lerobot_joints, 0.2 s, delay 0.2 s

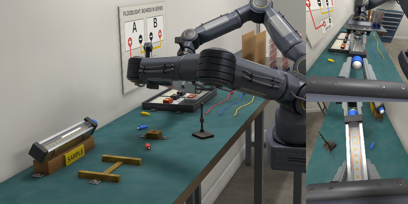R joints 13 41 33 86 10 51 -84, 524 -1 1041, 0 76 -65, 100 0 0, 42. L joints 50 54 67 83 4 65 -89, 524 130 1084, 1 -95 -31, -100 -1 0, 26. Torso joints 522. Base. Camera -134 1755 1409, 39 -89 -23, -92 -39 -4
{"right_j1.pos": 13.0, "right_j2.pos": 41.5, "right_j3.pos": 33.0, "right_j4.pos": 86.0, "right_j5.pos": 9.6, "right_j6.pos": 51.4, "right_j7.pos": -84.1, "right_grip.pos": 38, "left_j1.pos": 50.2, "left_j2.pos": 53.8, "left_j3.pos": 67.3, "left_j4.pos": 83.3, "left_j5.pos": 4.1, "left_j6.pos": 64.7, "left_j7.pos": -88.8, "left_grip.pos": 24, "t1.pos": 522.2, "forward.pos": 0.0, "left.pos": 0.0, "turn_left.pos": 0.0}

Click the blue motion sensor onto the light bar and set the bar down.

{"right_j1.pos": 12.4, "right_j2.pos": 41.6, "right_j3.pos": 33.2, "right_j4.pos": 86.0, "right_j5.pos": 10.0, "right_j6.pos": 50.9, "right_j7.pos": -83.7, "right_grip.pos": 33, "left_j1.pos": 51.0, "left_j2.pos": 53.3, "left_j3.pos": 67.7, "left_j4.pos": 82.5, "left_j5.pos": 4.4, "left_j6.pos": 66.3, "left_j7.pos": -88.9, "left_grip.pos": 20, "t1.pos": 522.3, "forward.pos": -0.1, "left.pos": 0.1, "turn_left.pos": 0.0}
